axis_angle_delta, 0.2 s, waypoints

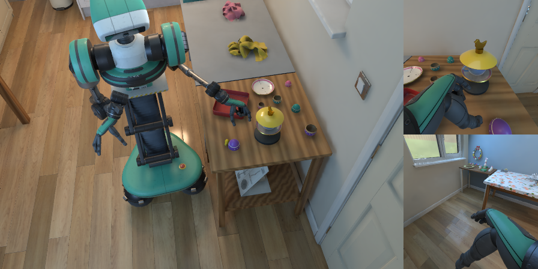R 384 -160 242, 54 10 -84, 18 -98 0, 96, tips 15 -12 123, 21 106 124, 4 106 125, -13 107 122, -28 104 102. L 275 469 93, 62 6 -78, 10 -99 1, 46, tips 15 -5 124, 15 -88 126, 6 -43 74, -10 -40 66, -21 -39 60. Base. Camera 1334 95 1448, -60 9 -79, 22 97 -6

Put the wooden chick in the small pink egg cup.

right position: 0.0 0.0 0.0; rotation: -0.41 0.85 0.33 0.1
left position: 2.0 -2.7 -1.2; rotation: 0.11 0.15 0.98 1.1; gripper: 4.5; thumb: 0.0 -0.1 0.0; index: 0.0 0.1 0.0; middle: 0.0 0.0 -0.1; ring: 0.0 0.0 0.0; little: 0.0 0.0 0.0
base: 0.0 0.0 0.0
